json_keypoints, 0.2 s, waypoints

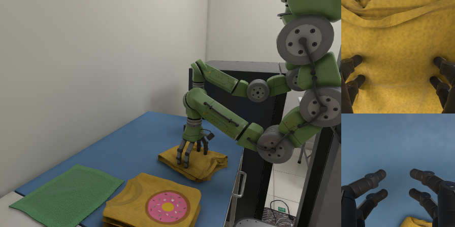R 500 -185 95, 0 0 -100, -100 0 0, 37, tips 19 -26 146, 18 27 147, -18 26 147, -18 -26 147. L 411 132 23, 1 0 -100, 32 95 0, 112, tips 19 64 147, 18 -65 146, -18 -65 146, -18 64 147. Base. Camera 182 823 488, 40 -85 -35, -90 -43 -1
{"right": {"points": [499.2, -185.6, 215.0, 528.1, -185.3, 95.1, 471.4, -185.4, 94.9], "thumb": [18.6, -26.2, 146.4], "index": [18.4, 26.6, 146.5], "middle": [-18.4, 26.1, 146.7], "ring": [-18.4, -26.1, 146.6]}, "left": {"points": [410.4, 132.6, 143.3, 432.9, 194.9, 23.4, 389.9, 69.8, 23.3], "thumb": [18.6, 63.7, 147.1], "index": [18.4, -64.5, 146.3], "middle": [-18.4, -64.6, 146.3], "ring": [-18.4, 64.1, 146.6]}, "base": [0.0, 0.0, 0.000]}

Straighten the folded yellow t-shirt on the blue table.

{"right": {"points": [499.3, -185.6, 215.0, 528.2, -185.3, 95.1, 471.4, -185.3, 94.8], "thumb": [18.6, -26.1, 146.4], "index": [18.4, 26.4, 146.6], "middle": [-18.4, 26.7, 146.7], "ring": [-18.4, -26.7, 146.6]}, "left": {"points": [398.5, 140.9, 140.2, 411.4, 205.9, 20.3, 387.4, 75.6, 20.2], "thumb": [18.8, 63.7, 147.2], "index": [18.4, -64.5, 147.3], "middle": [-18.4, -63.4, 146.5], "ring": [-18.4, 63.3, 147.4]}, "base": [0.0, 0.1, 0.000]}
